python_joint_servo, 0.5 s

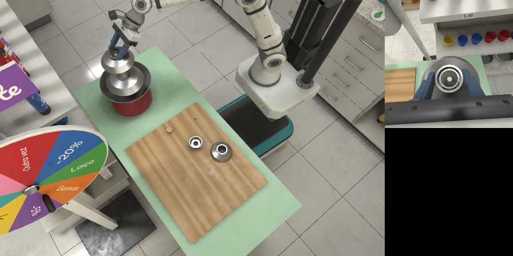R joints 29 21 80 30 44 133, 693 -260 354, 69 2 -73, 4 -100 1, 51. Torso joints 437. Base. Camera 863 546 1274, -24 -36 -90, -83 55 0
arm.servo_j([0.505, 0.362, 1.396, 0.530, 0.772, 2.328])
arm.gripper.move(0.051)
torso.move(0.437)
base.move(0.000, 0.000, 0.000)

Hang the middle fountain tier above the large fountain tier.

arm.servo_j([0.506, 0.381, 1.501, 0.606, 0.668, 2.227])
arm.gripper.move(0.037)
base.move(0.000, 0.000, -0.001)
